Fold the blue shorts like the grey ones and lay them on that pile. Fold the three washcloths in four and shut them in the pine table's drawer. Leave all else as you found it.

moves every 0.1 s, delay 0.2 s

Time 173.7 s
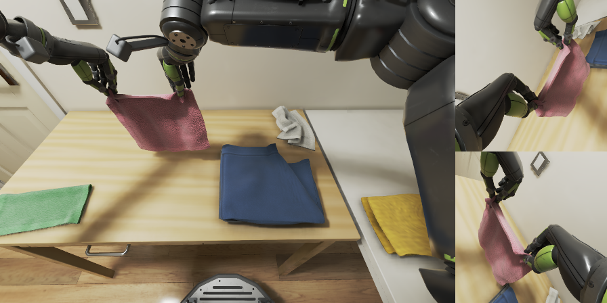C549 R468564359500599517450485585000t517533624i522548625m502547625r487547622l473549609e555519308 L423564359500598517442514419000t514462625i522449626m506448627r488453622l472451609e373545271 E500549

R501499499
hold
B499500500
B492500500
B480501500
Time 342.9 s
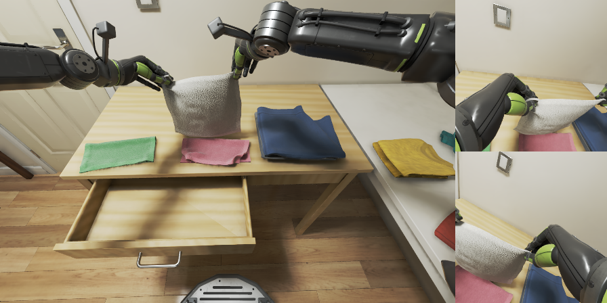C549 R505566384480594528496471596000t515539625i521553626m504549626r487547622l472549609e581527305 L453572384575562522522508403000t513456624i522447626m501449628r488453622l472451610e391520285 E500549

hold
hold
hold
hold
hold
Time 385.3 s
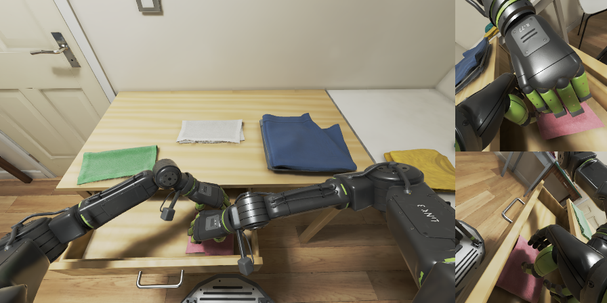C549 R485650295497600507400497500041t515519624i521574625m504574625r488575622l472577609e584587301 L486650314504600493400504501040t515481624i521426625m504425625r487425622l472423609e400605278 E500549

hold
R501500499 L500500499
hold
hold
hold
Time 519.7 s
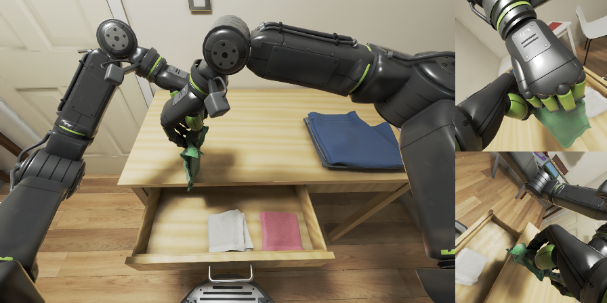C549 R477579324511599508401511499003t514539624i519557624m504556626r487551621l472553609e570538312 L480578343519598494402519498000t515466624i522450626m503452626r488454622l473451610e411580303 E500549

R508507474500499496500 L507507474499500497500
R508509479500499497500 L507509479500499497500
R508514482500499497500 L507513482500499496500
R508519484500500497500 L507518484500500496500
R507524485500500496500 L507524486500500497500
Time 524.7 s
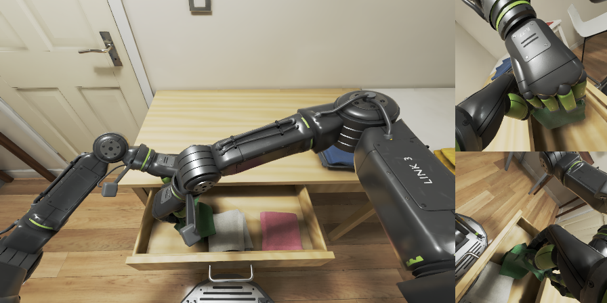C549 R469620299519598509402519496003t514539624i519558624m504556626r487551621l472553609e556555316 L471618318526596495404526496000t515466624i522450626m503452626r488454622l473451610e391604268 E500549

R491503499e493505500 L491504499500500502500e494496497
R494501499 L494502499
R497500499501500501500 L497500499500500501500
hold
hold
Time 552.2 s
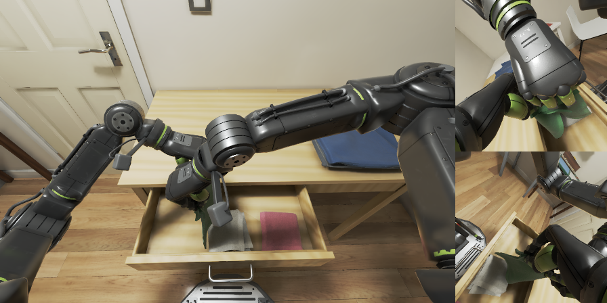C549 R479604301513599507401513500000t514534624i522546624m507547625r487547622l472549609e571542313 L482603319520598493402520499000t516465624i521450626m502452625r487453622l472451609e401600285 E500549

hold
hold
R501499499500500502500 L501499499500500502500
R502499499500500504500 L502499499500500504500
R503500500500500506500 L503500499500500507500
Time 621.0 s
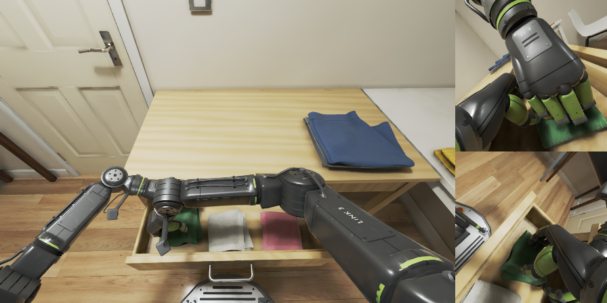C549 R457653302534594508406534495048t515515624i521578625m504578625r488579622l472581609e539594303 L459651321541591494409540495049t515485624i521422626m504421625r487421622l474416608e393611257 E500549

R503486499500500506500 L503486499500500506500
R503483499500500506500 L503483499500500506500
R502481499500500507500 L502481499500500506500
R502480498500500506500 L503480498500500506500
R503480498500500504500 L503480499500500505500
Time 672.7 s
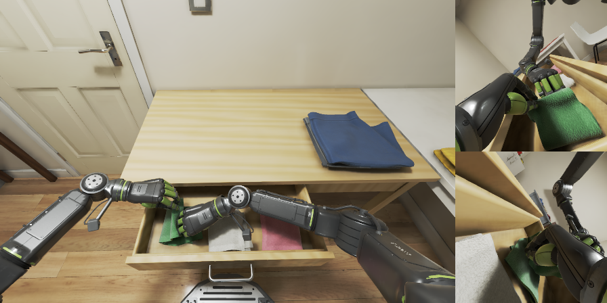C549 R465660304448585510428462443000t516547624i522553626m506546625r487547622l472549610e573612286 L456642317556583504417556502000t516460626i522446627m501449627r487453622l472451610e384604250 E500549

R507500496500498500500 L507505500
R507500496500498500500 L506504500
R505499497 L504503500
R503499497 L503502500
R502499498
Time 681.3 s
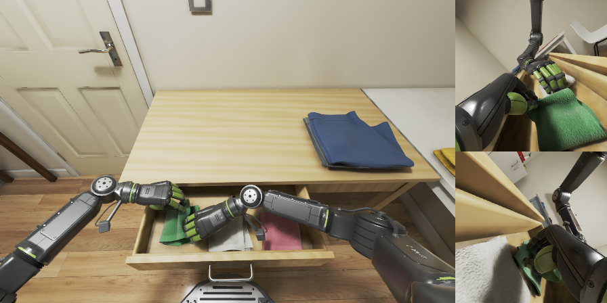C549 R475659302448585508429462440025t515527624i521567626m504567625r487567622l472569610e581611284 L459646318556583504417556502000t516460626i522446627m501449627r487453622l472451610e387608251 E500549

R511492501497504499500
R510491502497505499500
R510490502498505499500
R510490502498504499500
R509490502498504499500
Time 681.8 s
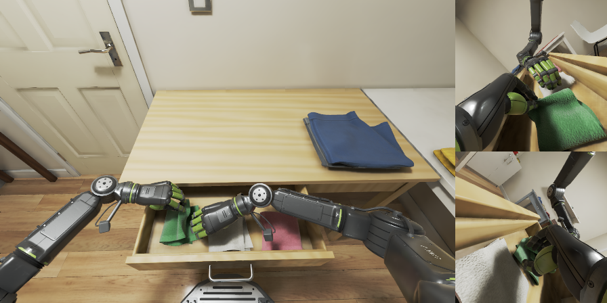C549 R480655303450586508424461449030t515524624i521569625m504569625r487570622l473572609e587608284 L459646318556583504417556502000t516460626i522446627m501449627r487453622l472451610e387608251 E500549

R507490502498503499500
R505491501499503500500
R504494501499502500500
hold
hold
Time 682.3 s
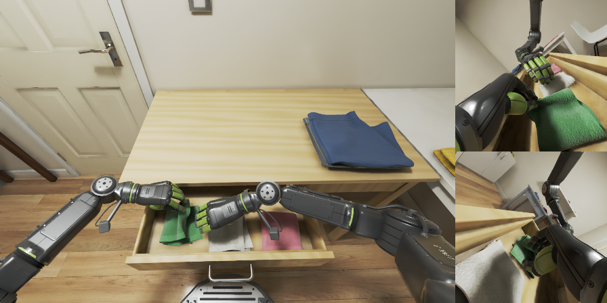C549 R484650305452587509420461455030t515524624i521569625m504569625r487570622l473572609e592605283 L459646318556583504417556502000t516460626i522446627m501449627r487453622l472451610e387608251 E500549

hold
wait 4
R499497501500503498500t500492500i500508500m500508500r500508500l500508500 L499495499501499501500
R497494503499506496500 L497491498501499503500
R496491506499509494500 L494487498500500504500
R494489507499510493500 L491485498500500504500
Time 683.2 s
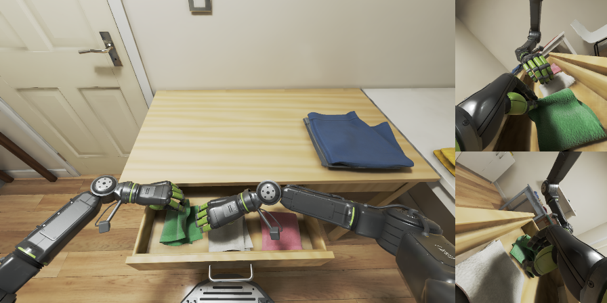C549 R484650305454588509418461457033t515523624i521571626m504571625r487572622l473574609e592604284 L459646318556583504417556502000t516460626i522446627m501449627r487453622l472451610e387607251 E500549

R492490509499510493500e494487517 L489485498501500505500
R491492509498510493500 L488487498501500506500
R490494509498509493500 L486487499500500506500
R489495510499508494500 L485487499500500506500
R488496511499507494500 L483489499500500506500
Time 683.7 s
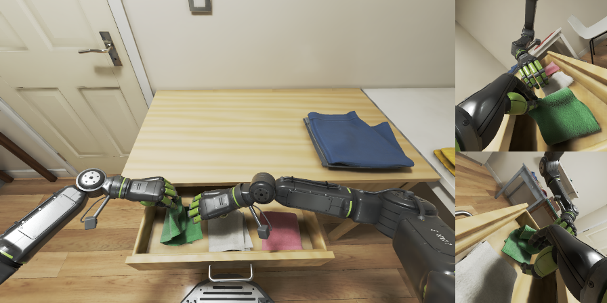C549 R480645311469594514407473475045t515517624i521577625m504577625r487578622l473579609e588597293 L453638317547588505412547502000t516460626i522446627m501449627r487453622l472451610e380599250 E500549

R488496510499507494500 L482491499500500506500
R487498509499507494500 L483494499500500506500
R487499508499507494500 L483497499500500507500
R486500508498506494500 L483499499500499507500
R485502508499506494500 L482500499500499506500
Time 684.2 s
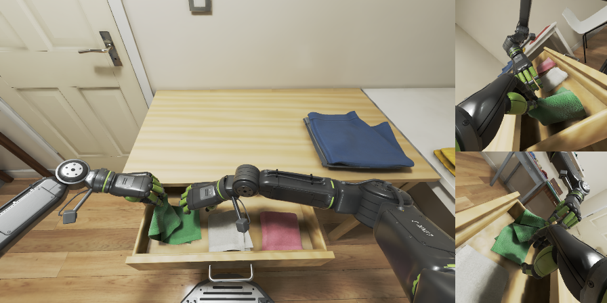C549 R475644316481597516402483487045t515517624i521577625m504577625r487578622l473579609e580598297 L444634317538592505407538502000t516460626i522446626m501449627r487453622l472451610e376593250 E500549

R485503506499505494500 L483501498500500506500
R486503504499505494500 L485501498500500506500
R489502503499504496500 L489501499500500504500
R493502502500502498500 L493501499500500503500
R497501501500501499500 L497501499
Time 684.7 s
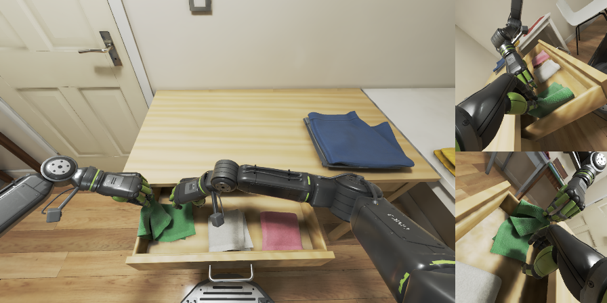C549 R467646320494599514400495499045t515517624i521577625m504577625r487578622l473579609e568598301 L434635317527596506404527501000t516460626i522446626m501449627r487453622l472451610e373587248 E500549

hold
hold
hold
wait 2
R498501500t500501500i500499500r500498500l500498500
R495504500501500500500t500506500i500497500m500499500
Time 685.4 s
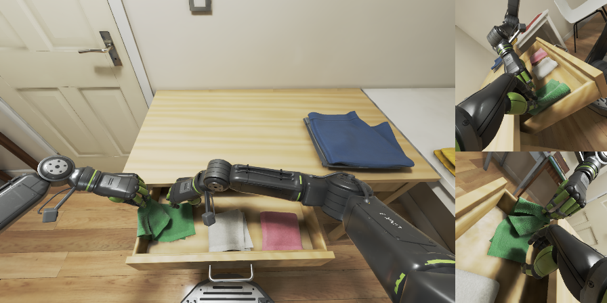C549 R465647321497599514400497501045t515517624i521577625m504577625r487578622l473579609e565598301 L432636316524597505403524501000t516460626i522446627m501449627r487453622l472451610e373587248 E500549

R492506500t500501500i500499500m501500500
R491508500501500500500t500506500i500497500m500498500
R492510501t500499500i500499500
R493510500501500501500
R494510500i500501500
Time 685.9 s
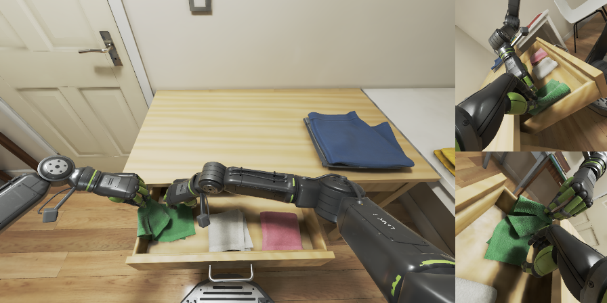C549 R461650321497599515400497501039t515521624i521574625m504576625r487576622l472578609e561599301 L432636316524597506403524501000t516460626i522446627m501449627r487453622l472451610e373587248 E500549

R495511501501500500500
R496511500
R497510500
R499508500
R500505500
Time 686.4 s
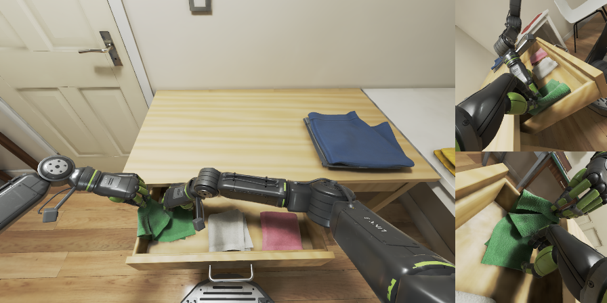C549 R458657322497599516400497501041t515519624i521575625m504575625r487576622l472578609e556602299 L432636316524597506403524501000t516460626i522446626m501449627r487453622l472451610e373587248 E500549

R500502500
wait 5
R501498499
hold
hold
hold
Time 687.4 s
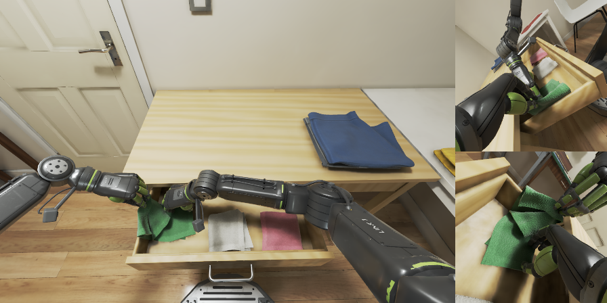C549 R457659322497599516400497501041t515519624i521575625m504575625r487576622l472578609e556603299 L432636316524597506403524501000t516460626i522446627m501449627r487453622l472451610e373587248 E500549

R501500500
R500502500
R499503499
R499503498
R500503499
R501502499
R501501499500500501500
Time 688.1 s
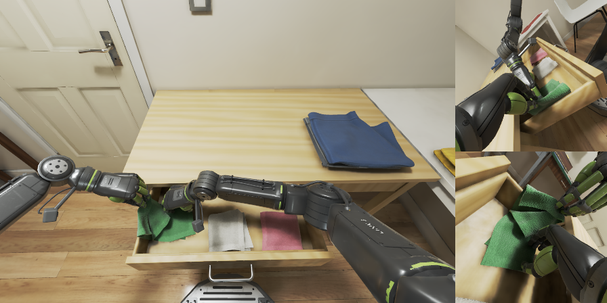C549 R457660322497599516400497501041t515519624i521575625m504575625r487576622l472578609e555603298 L432636316524597506403524501000t516460626i522446626m501449627r487453622l472451610e373587248 E500549

hold
hold
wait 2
R500501500
R500503500
R501504500
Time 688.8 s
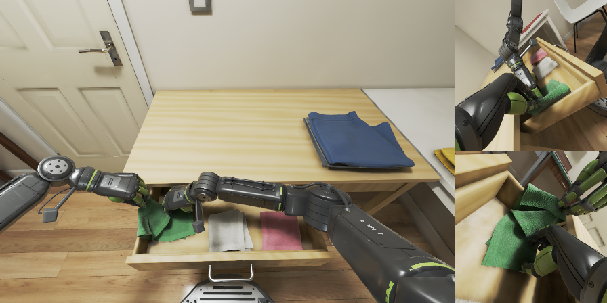C549 R457661322496599516400496501041t515519624i521575625m504575625r487576622l472578609e555604298 L432636317524597506403524501000t516460626i522446627m501449627r487453622l472451610e373587248 E500549

R501503500
R501503500
R501504500
hold
hold
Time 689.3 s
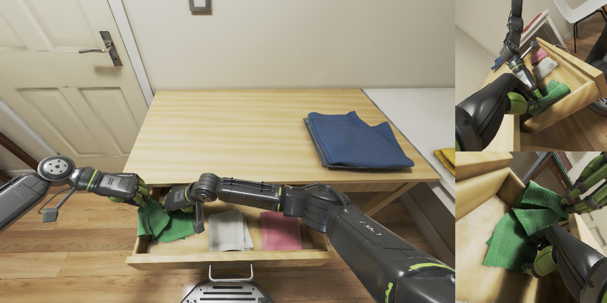C549 R457663323496599516400496501041t515519624i521575625m504575625r487576622l472578609e554604297 L432636317524597506403524501000t516460626i522446627m501449627r487453622l472451610e373587248 E500549

R501503500
Rt499500501
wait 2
Rt500505500i500495500m500495500r500494500l500494500
Rt500506500
R501503500i500495500m500495500r500494500l500495500
Rt500506500i500495500m500495500r500494500l500495500
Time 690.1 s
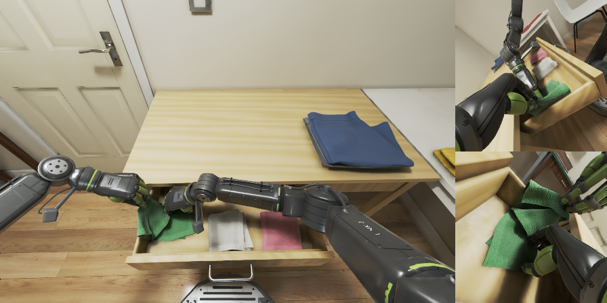C549 R456663323496599516400496501040t515519625i521574625m504574625r487574622l472576609e554604298 L432636317524597506403524501000t516460626i522446627m501449627r487453622l472451610e373587249 E500549

Rt501506500i500495500m500495500r500494500l500495500
Rt501506500i500494500m500495500r500494500l500495500
Rt501507499i500494499m500495500r500494500l500495500
Rt501507499i500494499m500495500r500494500l500495500
Rt501506500i500494500m500495500r500494500l500495500
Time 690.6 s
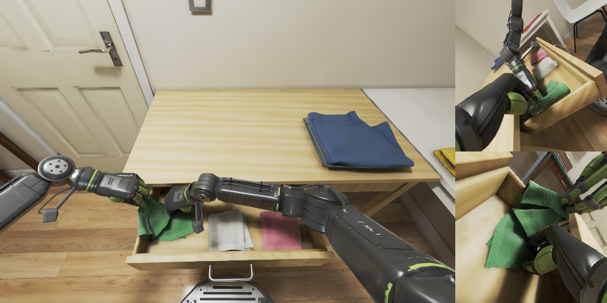C549 R456663323496599516400496501026t514525625i521566626m504566625r487564622l472567609e554604298 L432636317524597506403524501000t516460626i522446627m501449627r487453622l472451610e373587248 E500549

R502503499m500495500r500494500l500495500
R502504499t501505500i500495500m500495500r500494500l500495500
Rt501507500i500493500m500494500r500494499l500495500
Rt501508499i500493499m500494499r500494499l500495500
Rt501503499i500492499m500494499r500494500l501495500
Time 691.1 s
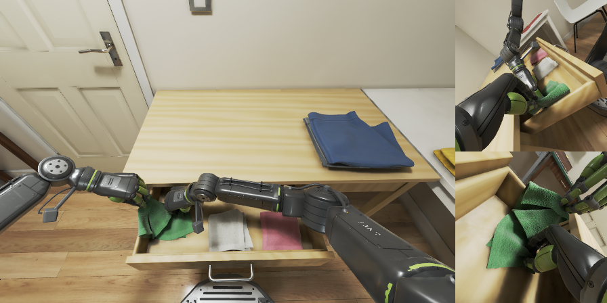C549 R456664323496599516400496501014t514531625i521560626m504559626r487555622l472559609e554604298 L432636317524597506403524501000t516460626i522446627m501449627r487453622l472451610e373587248 E500549

Ri500496499m500494499l501495500
R503504499m501494499l500495500
Rm501493499l500496500
R503504499500500499500t502504499i500496499m500498499
Rt503518495i499489496m500495497
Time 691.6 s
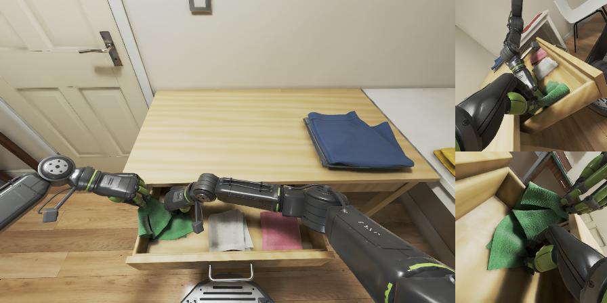C549 R456663323495599516400495501009t513531625i521557627m504553626r487547622l472551609e554604297 L432636317525597506403524501000t516460626i522446627m501449627r487453622l472451610e373587248 E500549

Rt504531488i499482493m501492495
R503504500t506539482i498477490m501489494
R503504500
Rt506537482m501488494
Ri497479490m502487494
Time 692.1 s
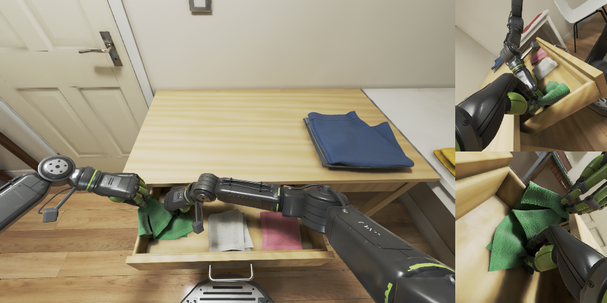C549 R456664323496599516400495501004t514535624i522554626m504553626r487547622l472549609e554604298 L432636317524597506403524501000t516460626i522446627m501449627r487453622l472451610e373587248 E500549

R502504500t506538482i497478490
hold
R501504499t506538481m499486493
Ri497477489
R501504499
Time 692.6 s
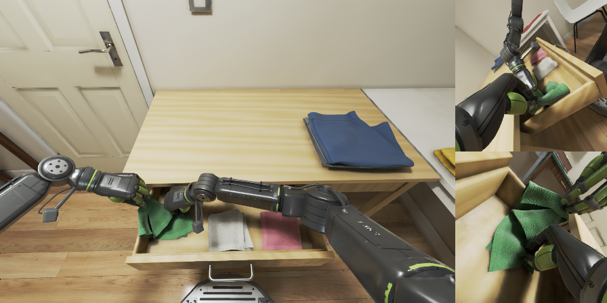C549 R456663323496599516400495501003t514535625i522553626m506553627r487547622l472549609e554604298 L432636317524597506403524501000t516460626i522446627m501449627r487453622l472451610e373587248 E500549

Rt506539481m504486494
R501504500
Ri498476489
R501503500
Rt507540480
R501504499
R500504499m504487493
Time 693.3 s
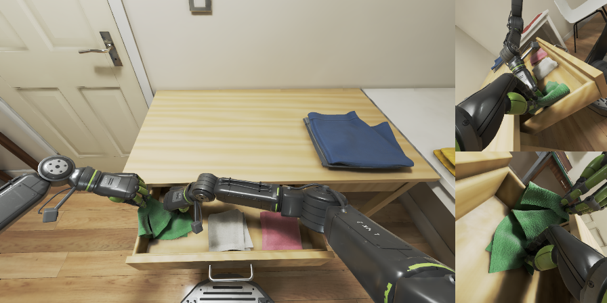C549 R455663323496599516400496501002t513534625i521552626m501551627r487547622l472549609e553604298 L432636317524597506403524501000t516460626i522446627m501449627r487453622l472451610e373587248 E500549

hold
R501503499
hold
hold
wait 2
R502501499 Lt504464482i498520491m503509494r500497500l500497500
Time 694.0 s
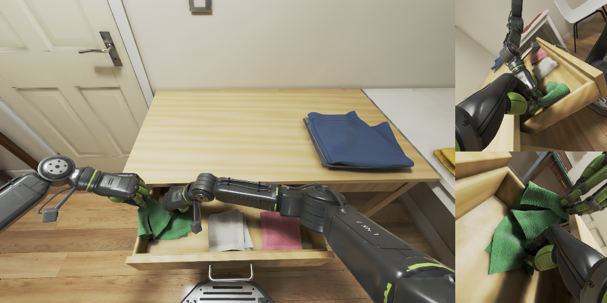C549 R455663323496599516400496501002t513534625i522552626m501551627r487547622l472549609e553604298 L432636317524597506403524501000t516460626i522446627m501449627r487453622l472451610e373587248 E500549

R501498499 Lt501486493i499503497m502497498r500489501l498489501
R501498499 Lt500514499i500485499m503480499r498472502l498477501
R501497498 L500498499t500522499i501481499m501477500r499472501l500477500
Lt500527500i500480499m502481499r501483499
R501497499 Lt500515500i500489500r502494498l502492499
R501496499 L500499499t500505500i500497500l501495499
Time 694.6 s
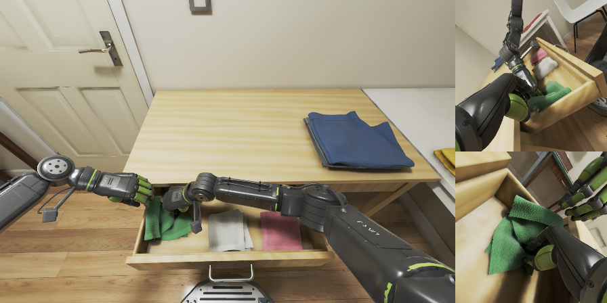C549 R455663323496599516400496501002t513534625i522552626m501551627r487547622l472549609e553604298 L432636317524597506403524501030t515474624i521430626m503429626r486425623l471428610e373587248 E500549

R501495499 L499498500
R501495498 L499497500t500499500m500500501
R501494498 L499496500
R501494499 L499496500
R501494499 L499496500
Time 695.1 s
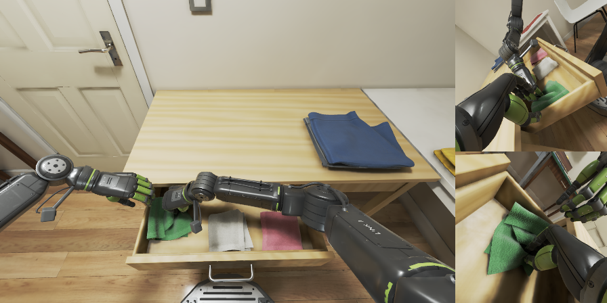C549 R455661322496599516400496501002t514534625i522552626m501551627r487547622l472549609e554604298 L431635317524597506403524501045t515483624i521424625m504423625r488423622l472421609e373586248 E500549

R501495499 L499497500
hold
R501499499
hold
hold
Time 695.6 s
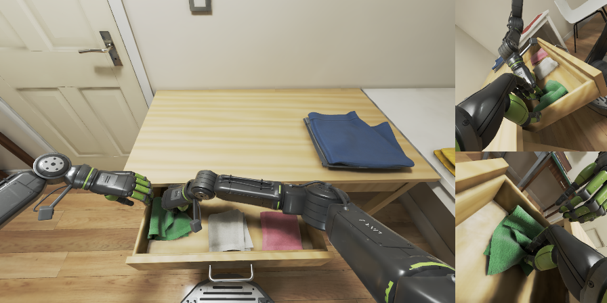C549 R455659322496599516400496501002t514534625i522552626m501551627r487547622l472549609e554603298 L430634317524597506403524501045t515483624i521424625m504423626r488423622l472421609e372586248 E500549

hold
hold
hold
R502490498 L495492500500498500500t500505500i500495500m500496500r500496500l500495500e496491499
R503480497 L489485502499497499500t500516500i500483500m500484500r500484500l501487499
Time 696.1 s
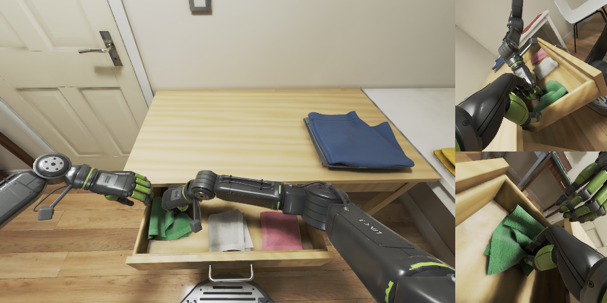C549 R455659322496599516400496501002t514534625i522552626m501551627r487547622l472549609e554603298 L430634317524597506403524501045t515483624i521424625m504423626r488423622l472421609e372586248 E500549

R504470496 L486480504498495497500t500522500i500481500m500480500r500481500l500483497
R505466496 L486477505498492496500i500485500m500484500r500484499
R506465498499500500500 L491478505498489496500i500492499m500492499l500493497
R506466499 L496479505498487496500i500497500r500496500l500496498
R506468499499500501500 L499481505497486496500
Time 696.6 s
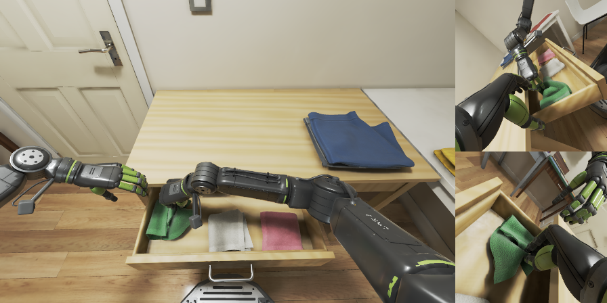C549 R457646321496599516400496501002t514534625i522552626m501551627r487547622l472549609e557600301 L424625319528596506405529491087t515505624i521403626m504403626r488403622l472404606e370580247 E500549

R505469499 L499482506497485495500
R506470500499499501500 L500484506498484495500
R506470500498499501500 L500486506498484495500
R506469500498500501500 L500489506498485495500
R506468499499500501500 L500491506498486495500e498488493
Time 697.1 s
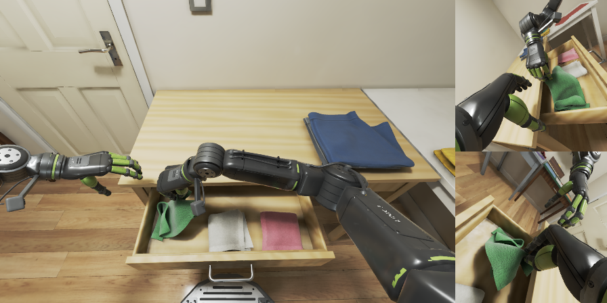C549 R460628321494599513400494500002t514534625i522552626m501551627r487547622l472549609e561592305 L423615323535593510416536461090t515506624i521401626m504401625r488400622l473402606e366567241 E500549

R507465499499500502500 L500493507497487494500e500502493
R508463499 L501495507496488493500e502513495
R508461500 L501495507495489493500
R508460500500500501500 L502495507495489493500
R510460500499500501500e505479507 L502496507496488493500
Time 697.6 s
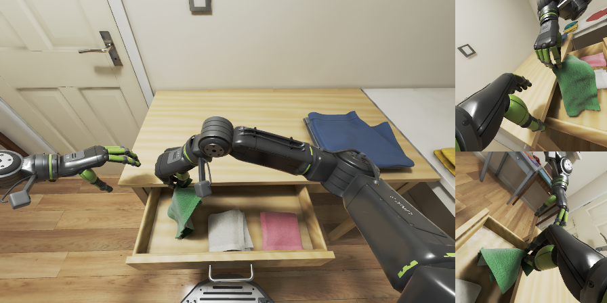C549 R463609321492599512400492501002t514534625i522552626m501551627r487547622l472549609e564584309 L423612328543589513432542439090t515506624i521401626m504401625r488400622l473402606e366566238 E500549

R511461499499500501500e506478507 L503497507496488492500
R512463500 L503498508495489492500
R512466500499500501500 L504499508495489492500
R514467502 L505499509494490492500
R517468504 L507500509493491491500e502510504
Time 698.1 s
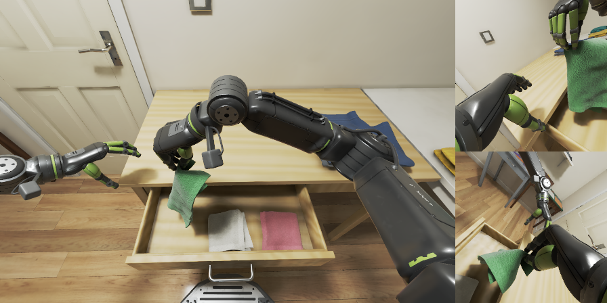C549 R468591321491599511400491501002t514534625i522552626m501551627r487547622l472549609e566574312 L425611332552584515451544424090t515506624i521401626m504401625r488400622l473402606e366567237 E500549

R521468507 L509499510493491490500e503513505
R523470509 L512499510492490490500e502509506
R524473512 L515499511492490490500e502507509
R525478513 L516500511492491490500e502507510
R526484514 L516500511492491490500
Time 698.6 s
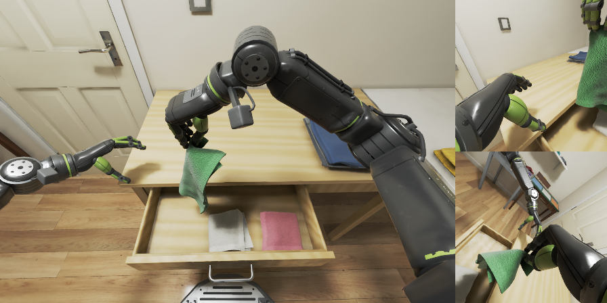C549 R479573326490599510401490501002t514534625i522552626m501551627r487547622l472549609e573564313 L430611338565575515476538411090t515506624i521401626m504401625r488400622l473402606e367571241 E500549

R526490516 L517500511491491491500
R527494519501500500500 L520500511491492492500
R528495523 L522501512490492492500
R528496526 L523501512490492492500
R528497528 L524501512490493492500
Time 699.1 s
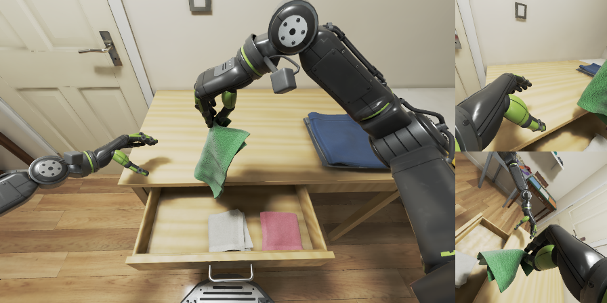C549 R492568334490599511401490501002t514534625i522552626m501551627r487547622l472549609e580563311 L439612344574566514495526404090t515506624i521401626m504401625r488400622l473402606e368573247 E500549

R528498528 L526501512490493491500
R527498528 L527502513491493491500
R526499528 L528501514495496492500
R525501528 L529501515498498492500e516523520
R522502526 L529501514500499492500
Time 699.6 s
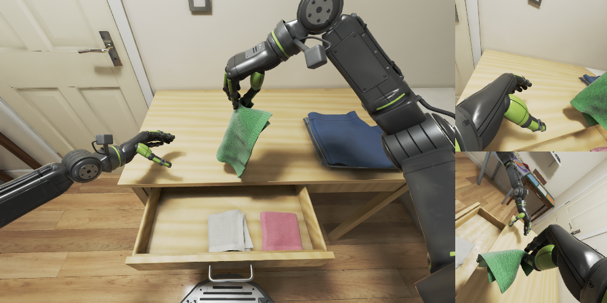C549 R507567350490599510401490500002t514534625i522552626m501551627r487547622l472549609e584562309 L453613351582556513510509401090t515506624i521401626m504401625r488400622l473402606e371578258 E500549

R519502523 L527501513500500493500
R514502518 L522500510500500494500
R510502513 L516499507500500496500
R505501506 L508499503
hold
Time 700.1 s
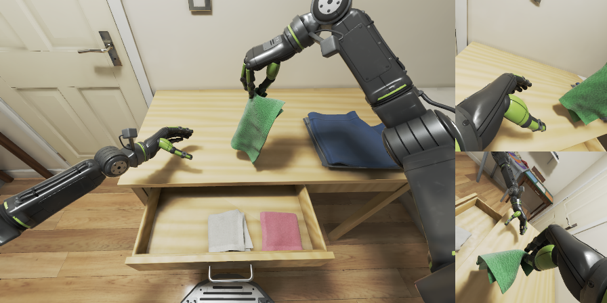C549 R516569363490599510401489500002t514534625i522552626m501551627r487547622l472549609e584561309 L467613358589545513511506401090t515506624i521401626m504401625r488400622l473402606e380589267 E500549

hold
hold
hold
hold
hold
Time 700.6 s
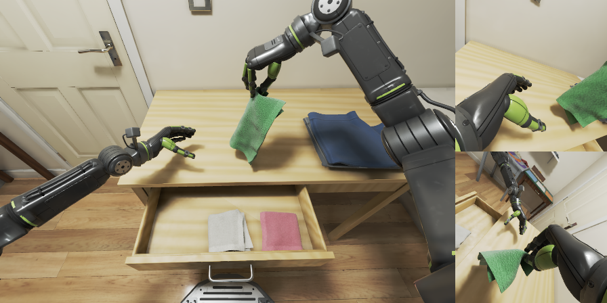C549 R517569364490599511401490500002t514534625i522552626m501551627r487547622l472549609e583560309 L468613359589544513511506401090t515506624i521401626m504401625r488400622l473402606e381591269 E500549

hold
hold
hold
hold
hold
